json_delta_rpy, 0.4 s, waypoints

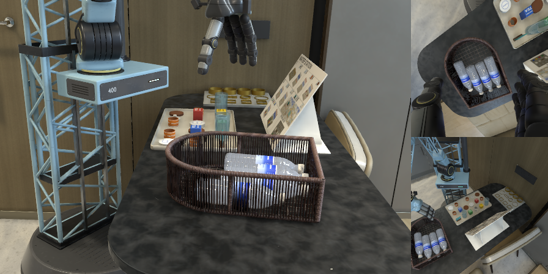R 634 -92 337, 0 0 -100, 0 100 0, 152, tips 0 -92 176, 30 90 178, 0 90 178, -30 90 178. Base. Camera 1244 -1037 523, -54 77 -33, 81 58 2

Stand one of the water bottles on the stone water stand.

{"arm": {"position": {"x": 38.7, "y": 10.2, "z": -12.8}, "rotation": {"roll": 2.2, "pitch": 0.7, "yaw": -15.7}, "grip": 0.88, "thumb": {"thumb_x": 0.0, "thumb_y": 13.4, "thumb_z": -0.6}, "index": {"index_x": 0.0, "index_y": -13.8, "index_z": -0.7}, "middle": {"middle_x": 0.0, "middle_y": -13.8, "middle_z": -0.7}, "ring": {"ring_x": 0.0, "ring_y": -13.8, "ring_z": -0.7}}}
